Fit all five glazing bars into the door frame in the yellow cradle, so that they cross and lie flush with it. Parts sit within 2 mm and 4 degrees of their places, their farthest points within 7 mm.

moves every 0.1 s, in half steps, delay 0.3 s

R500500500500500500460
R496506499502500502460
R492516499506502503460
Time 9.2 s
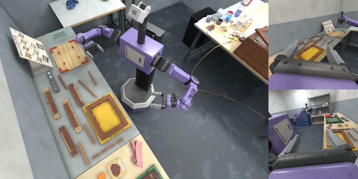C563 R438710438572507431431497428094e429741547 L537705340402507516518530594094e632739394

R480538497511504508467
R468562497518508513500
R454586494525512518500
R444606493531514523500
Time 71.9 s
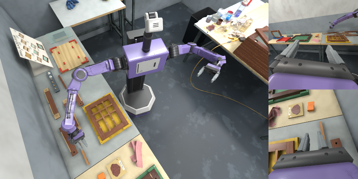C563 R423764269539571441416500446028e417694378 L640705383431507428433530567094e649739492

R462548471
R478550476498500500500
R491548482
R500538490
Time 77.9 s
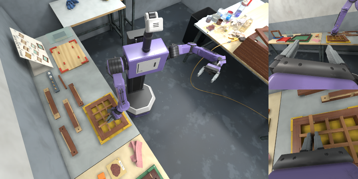C563 R459775319441571461444500583013e482658369 L640705383431507428433530567094e649739492

hold
hold
R500500500
hold
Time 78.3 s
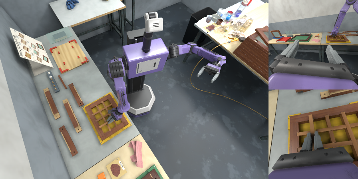C563 R460779319441570461445500584013e483661366 L640705383431507428433530567094e649739492

hold
R500506500500500498500
R500514500
R500522500
R500526500
R500524500502500498500
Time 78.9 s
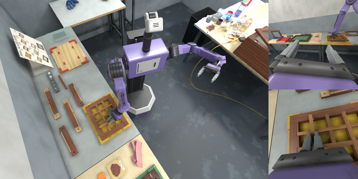C563 R460779319441571461445500584013e483661366 L640705383431507428433530567094e649739492

R500522502
R495516507
R491516515
R487516520e500502500
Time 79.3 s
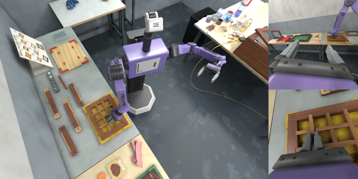C563 R460782319441571461445500584013e483663363 L640705383431507428433530567094e649739492

R484514524504502499500
hold
R487510520
L496496501
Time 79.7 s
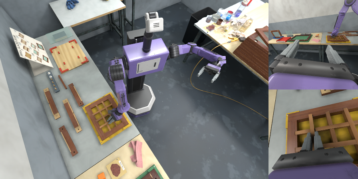C563 R460783319442571460445502583013e483663363 L641706383431507428432530567094e649739492

hold
hold
L493496503
R489508514504502501511
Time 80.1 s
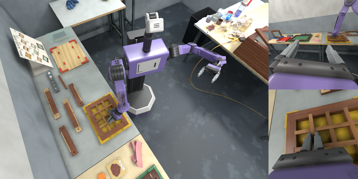C563 R459783320442571460445502583013e483663363 L641706383431507428432530567094e649739492

R495506505
R501500492502500502500
R504500490 L499500504
R505488493
R505464497
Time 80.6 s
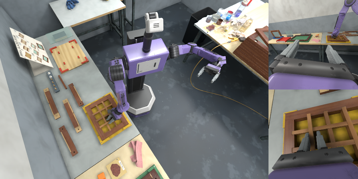C563 R459784321442571461445501584025e483664363 L640705382431507428433530567094e649739492

R502454498 L502500502
R500464498
R500484498500500500476
R500498498
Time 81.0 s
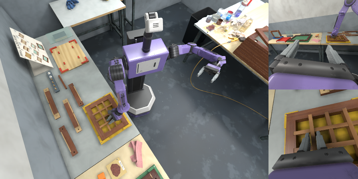C563 R459782320441571461445500584024e483663364 L640705383431507428433530567094e649739492

R498508500 L499500496
R498516500
R498522502
R500524500e511516484
